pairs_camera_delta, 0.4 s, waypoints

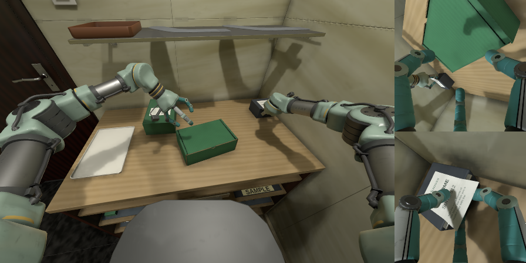R 431 -135 781, 39 -7 92, 12 99 3, 36, tips 0 -26 146, 22 13 147, -22 13 147. L -50 -56 588, 61 57 55, -79 45 42, 86, tips 0 51 147, 44 -26 147, -44 -25 146. Base. Head 0 43. Camera 518, 0 -73 -69

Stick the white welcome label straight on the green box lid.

R: grip=-15 thumb thumb_x=+0 thumb_y=+9 thumb_z=+1 index index_x=-8 index_y=-4 index_z=+0 middle middle_x=+8 middle_y=-4 middle_z=+0 | L: position x=+0 y=+0 z=+0 grip=+1 thumb thumb_x=+0 thumb_y=+1 thumb_z=-1 index index_x=+0 index_y=+0 index_z=+0 middle middle_x=+0 middle_y=+0 middle_z=+0 | base forward=+0 left=+0 turn_left=+0.0
